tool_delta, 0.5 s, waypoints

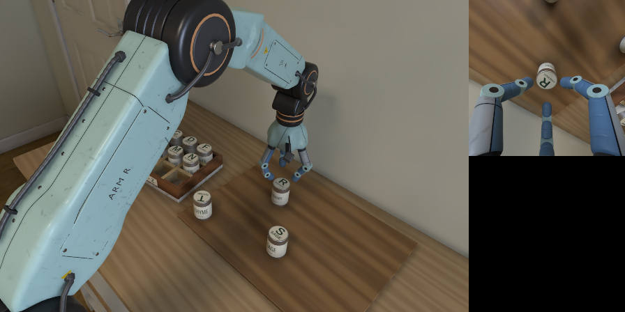R 127 566 660, 1 100 1, -81 0 58, 50, tips 0 -33 146, 29 17 146, -29 17 146. Base. Camera 678, 1 62 79, 100 -1 0

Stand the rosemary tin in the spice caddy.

R502499539500500500499t500500500i499500500m500500500 B500500500
